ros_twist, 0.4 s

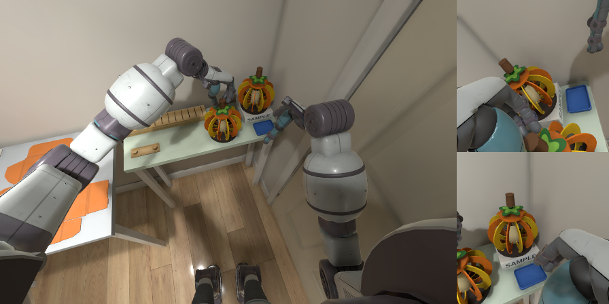R 537 -195 212, 12 46 -88, 88 -46 -12, 119, tips 21 -14 152, 30 130 154, 6 130 155. L 686 -13 206, -1 1 -100, -61 79 1, 31, tips 22 -32 153, 33 -84 154, 9 -84 154. Base. Camera 114 -4 758, 51 -3 -86, -6 -100 0

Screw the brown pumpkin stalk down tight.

right_twist: {linear: {x: 0.000, y: 0.000, z: 0.000}, angular: {x: 0.00, y: 0.00, z: 0.00}}
right_gripper: {position: 0.119}
right_thumb: {thumb_x: 0.000, thumb_y: 0.000, thumb_z: 0.000}
right_index: {index_x: 0.000, index_y: 0.000, index_z: 0.000}
right_middle: {middle_x: 0.000, middle_y: 0.000, middle_z: 0.000}
left_twist: {linear: {x: 0.000, y: -0.003, z: -0.002}, angular: {x: -0.01, y: 0.00, z: 1.82}}
left_gripper: {position: 0.032}
left_thumb: {thumb_x: 0.000, thumb_y: 0.000, thumb_z: 0.000}
left_index: {index_x: 0.000, index_y: 0.000, index_z: 0.000}
left_middle: {middle_x: 0.000, middle_y: 0.000, middle_z: 0.000}
cmd_vel: {linear: {x: 0.000, y: 0.000}, angular: {z: 0.000}}
